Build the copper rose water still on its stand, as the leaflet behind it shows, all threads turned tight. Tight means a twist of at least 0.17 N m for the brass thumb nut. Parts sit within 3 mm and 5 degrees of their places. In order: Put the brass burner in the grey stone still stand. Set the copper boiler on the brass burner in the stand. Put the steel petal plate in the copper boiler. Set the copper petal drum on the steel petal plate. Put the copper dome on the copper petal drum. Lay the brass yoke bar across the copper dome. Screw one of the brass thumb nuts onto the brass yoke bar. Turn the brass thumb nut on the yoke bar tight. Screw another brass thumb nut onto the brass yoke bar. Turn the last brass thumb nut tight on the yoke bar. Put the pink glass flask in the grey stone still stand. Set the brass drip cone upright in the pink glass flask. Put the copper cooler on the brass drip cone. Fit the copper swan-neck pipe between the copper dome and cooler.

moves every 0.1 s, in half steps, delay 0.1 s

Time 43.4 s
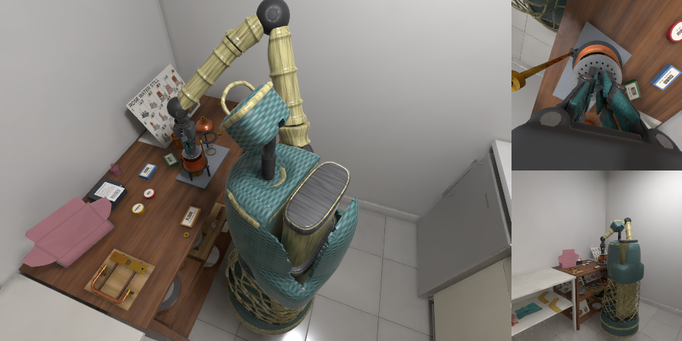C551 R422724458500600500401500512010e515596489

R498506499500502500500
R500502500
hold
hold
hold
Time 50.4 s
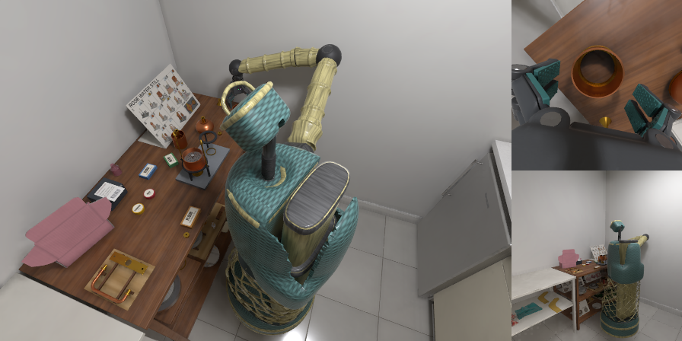C551 R474750575500600500408500462112e584660539

hold
hold
R499498497
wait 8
R501498498
hold
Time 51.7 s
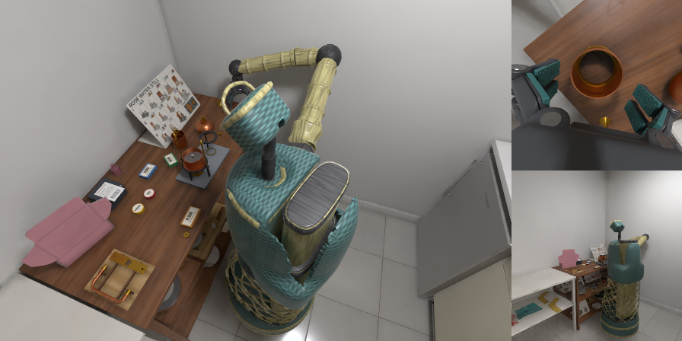C551 R474750575500600500408500462112e584660539

R500498500
hold
hold
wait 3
R502522494
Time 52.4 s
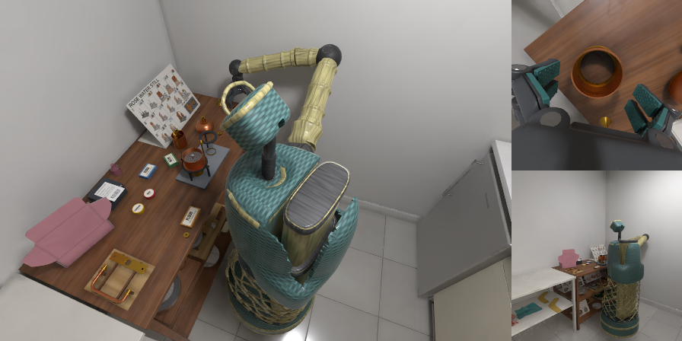C551 R474750575500600500408500462112e584660539

R503546493
R500552494e492516510
R500544496e494516509
R501530498e495512507
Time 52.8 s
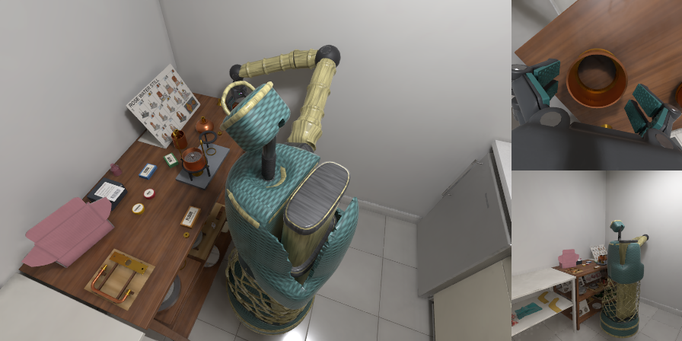C551 R474759574500600500408500462112e582663540

R501518498e497506503
R499510497e499504502
R499506497
R501502498
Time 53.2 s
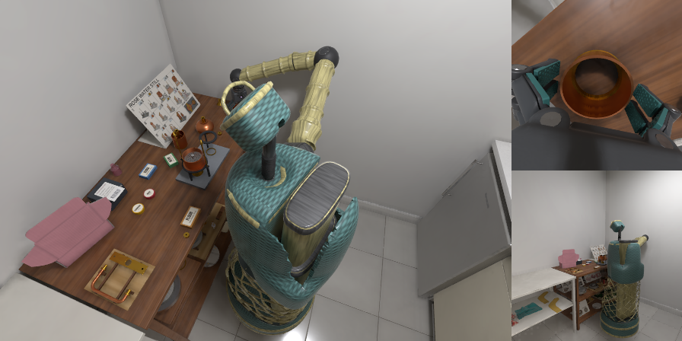C551 R474763574500600500408500462112e582664541

hold
R498500499500500500460
R498500499500500500460
R500498500500500500460
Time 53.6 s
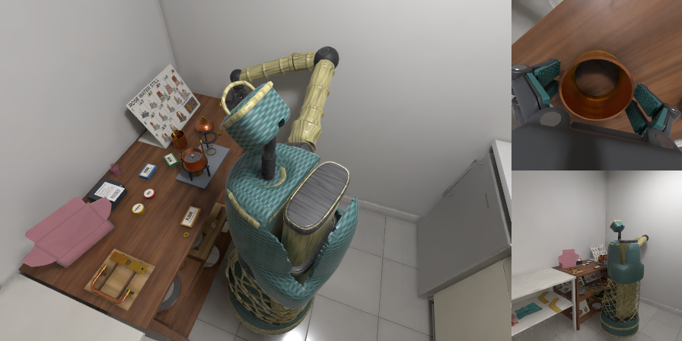C551 R474763574500600500408500462107e582664541

R501498498500500500490
R501498498500500500490
R499498497500500500490
hold
hold
